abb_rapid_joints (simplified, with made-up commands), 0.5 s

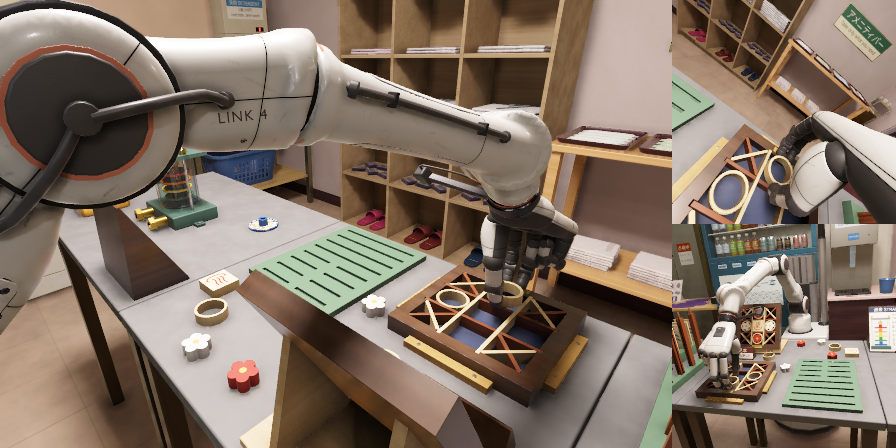R joints 12 37 70 0 42 -29, 830 -122 51, 1 -2 -100, 100 -1 1, 47, tips 21 32 176, 34 100 178, 9 101 178, -14 61 79, -31 60 72. Torso joints 303. Base. Camera 237 -324 416, 64 65 -40, 71 -71 -2
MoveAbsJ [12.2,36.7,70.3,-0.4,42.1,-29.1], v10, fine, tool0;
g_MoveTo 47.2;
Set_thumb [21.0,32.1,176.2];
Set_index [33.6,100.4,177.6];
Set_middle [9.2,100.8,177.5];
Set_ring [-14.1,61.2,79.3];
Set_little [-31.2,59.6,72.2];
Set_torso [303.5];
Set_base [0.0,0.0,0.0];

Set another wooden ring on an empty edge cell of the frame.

MoveAbsJ [12.2,36.4,69.0,-1.2,43.8,-29.2], v20, fine, tool0;
g_MoveTo 54.1;
Set_thumb [21.0,29.1,176.4];
Set_index [33.9,104.7,177.9];
Set_middle [9.2,103.7,177.9];
Set_ring [-14.3,61.6,79.0];
Set_little [-30.7,59.6,72.3];
